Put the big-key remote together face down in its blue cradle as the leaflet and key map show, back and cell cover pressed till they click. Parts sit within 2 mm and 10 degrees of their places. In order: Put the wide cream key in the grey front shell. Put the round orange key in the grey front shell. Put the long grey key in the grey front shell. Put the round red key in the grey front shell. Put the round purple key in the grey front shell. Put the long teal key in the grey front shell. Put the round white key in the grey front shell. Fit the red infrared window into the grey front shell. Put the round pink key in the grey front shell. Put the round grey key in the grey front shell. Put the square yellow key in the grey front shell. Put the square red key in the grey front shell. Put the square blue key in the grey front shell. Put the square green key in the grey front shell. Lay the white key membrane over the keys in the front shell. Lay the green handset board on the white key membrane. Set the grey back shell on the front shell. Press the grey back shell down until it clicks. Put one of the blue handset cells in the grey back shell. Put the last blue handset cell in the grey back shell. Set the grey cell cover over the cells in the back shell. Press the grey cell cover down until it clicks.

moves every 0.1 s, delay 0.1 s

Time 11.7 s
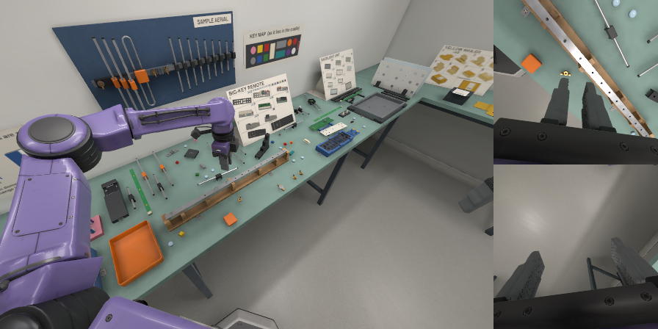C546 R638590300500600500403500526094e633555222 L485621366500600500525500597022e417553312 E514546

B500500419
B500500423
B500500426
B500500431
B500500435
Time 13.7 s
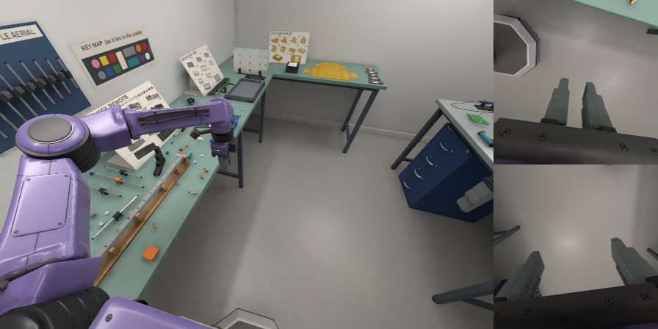C545 R638590301500600500403500526094e634554219 L485621366500600500525500597022e420553315 E514546

B538500500
B544500501
B550500500
B556500500
B561500500
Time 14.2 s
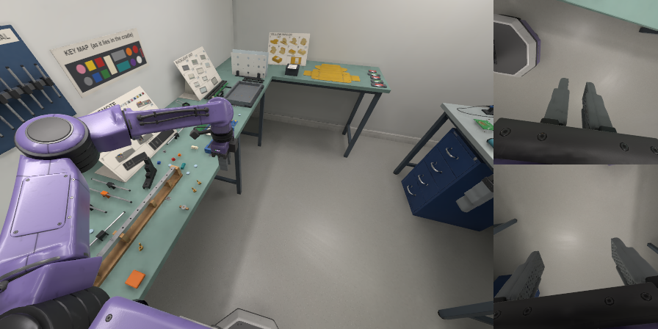C546 R638590301500600500403500526094e634554219 L485621366500600500525500597022e419553315 E514546

B566500501
B569500501
B572500500
B574500500
B577500500
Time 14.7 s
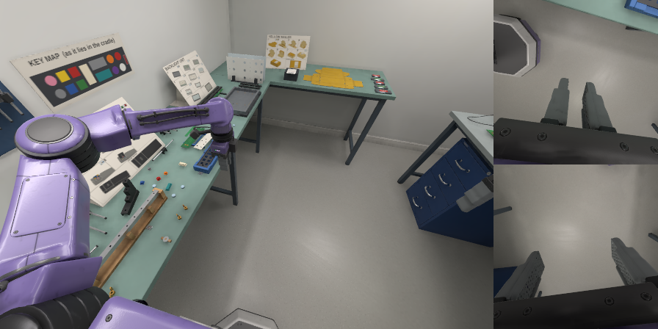C546 R638590300500600500403500526094e633554215 L485621366500600500525500597022e418553311 E514546

B578500501
B578500500
B577500501
B575500500
B573500501
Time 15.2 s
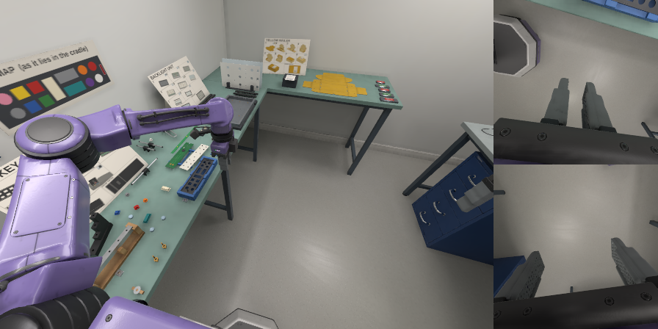C546 R638590300500600500403500526094e632554215 L485621366500600500525500597022e418553311 E514546

B570500500
B567500500
B562500500
B558500501
B552500501
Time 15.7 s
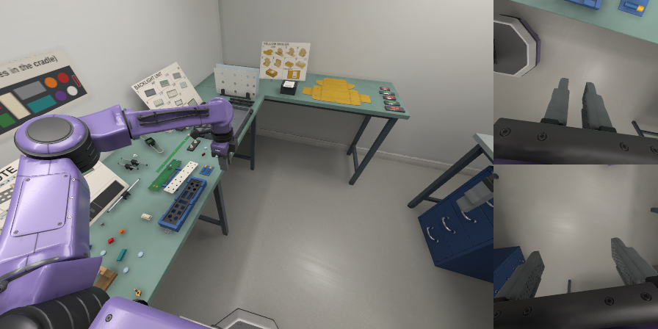C546 R638590300500600500403500526094e633554216 L485621366500600500525501597022e419553311 E514546

B546500500
B540500500
B533500500
B526500500
B518500500
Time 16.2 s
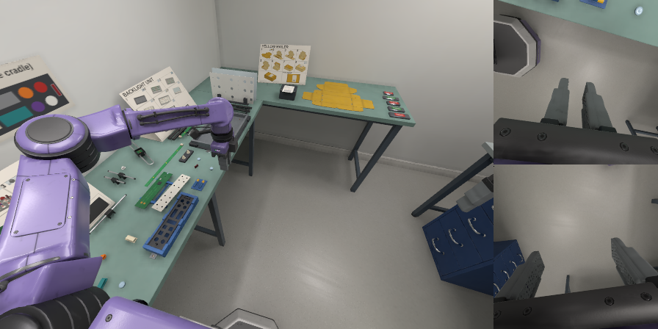C546 R638590300500600500403500526094e633554218 L485621366500600500525501597022e419553314 E514546

B511500500
B504500502
B500500508
B499500520
R499499500 B500500534
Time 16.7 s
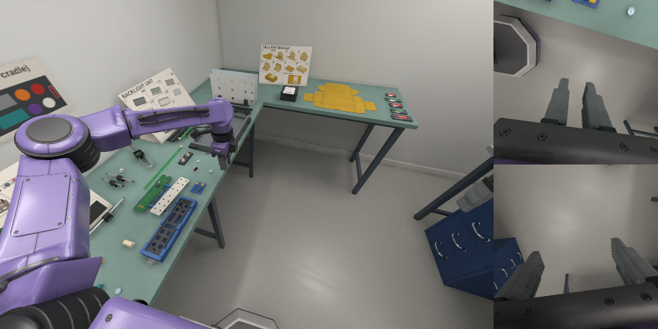C546 R638590300500600500403500526094e633554218 L485621366500600500525500597022e420553315 E514546

R498499502500499500500 L498501501 B500500546
R498500503 L497501502 B500500556
R498500502 B500500564
B500500572
R499499500 L499499499 B500500578
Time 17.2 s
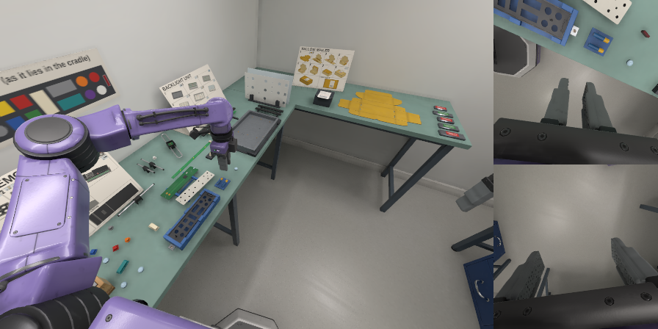C546 R637590301499600500403499525094e633554216 L484621366500600500525500597022e421553316 E514546

B500500582
L499500500 B500500583
B500500583
B500500581
B500500577
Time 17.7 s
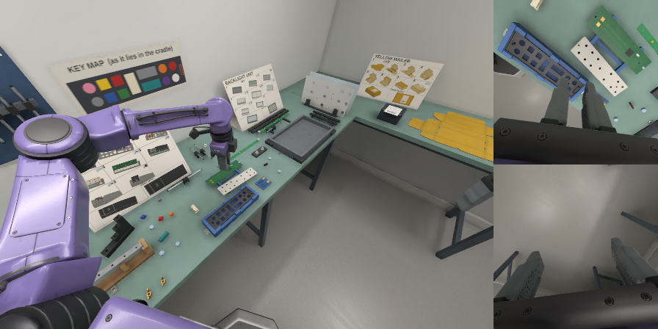C546 R637590301499600500403500525094e633554219 L484621366500600500525500597022e419553314 E514546

B500500571
B500500563
B500500554
R501500499 L501500500 B500500543
B500500531
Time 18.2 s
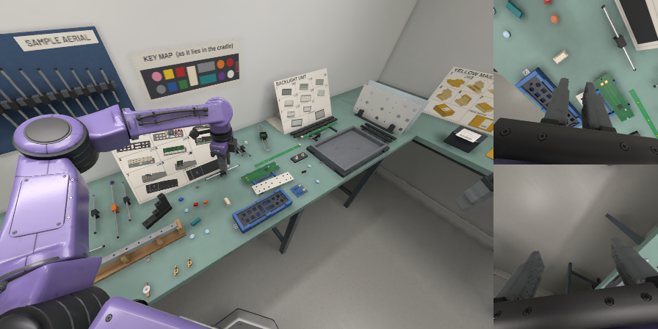C546 R637590301500600500403500525094e634554217 L484621366500600500525500597022e421553316 E514546

R501500498 L502500499 B500500519
hold
R502500498 L503499500
L502499500
R501500499
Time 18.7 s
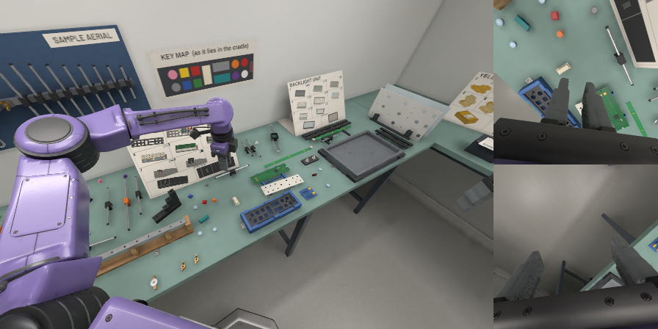C546 R638590300500600500403500525094e633554219 L485621366500600500525500597022e419553315 E514546

hold
hold
L503510497500494500522
L507522493500486500500
L512537487500474500500
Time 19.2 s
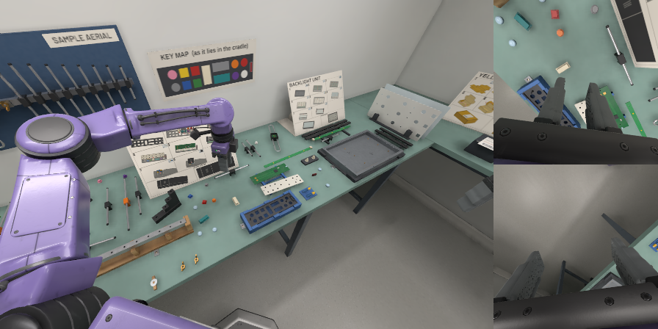C546 R638590300500600500403500525094e634554219 L485622366500600500522500598043e420553315 E514546

L514547484500464500500e510507506
L516552483500458500500e513509507
L515551483500458500500
L514544485500465499500
L510535488500474499500
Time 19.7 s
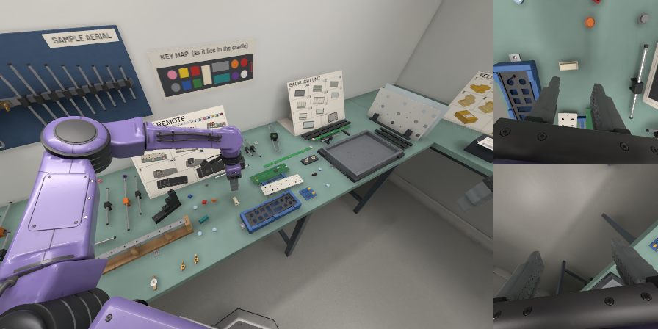C546 R638590300500600500403500525094e634554219 L491640360500600500476500597044e424556317 E514546

L507521492
L503510496500493500500
hold
hold
hold
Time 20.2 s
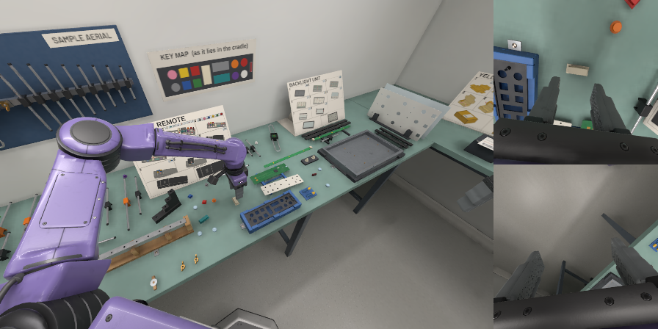C546 R638590300500600500403500525094e633554219 L493649357500600500454500589044e428557319 E514546

L498511500500499500500
L496523499500498500500e498512502
L495534499
L496536500501498500500
L497530500
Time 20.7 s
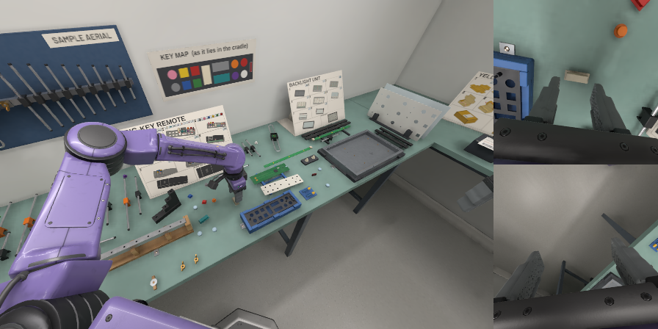C546 R638590300500600500403500525094e633554219 L492656356500600499452501588044e428560319 E514546

L499521500
L500511499
hold
hold
hold
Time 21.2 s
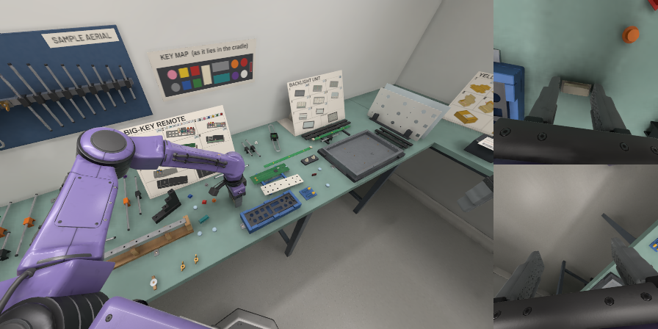C546 R638590300500600500403500525094e633554219 L492663356500600500451500587044e430564321 E514546

L500500500500500500486
hold
hold
L500500500500500500495
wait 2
L500491500
L500482500
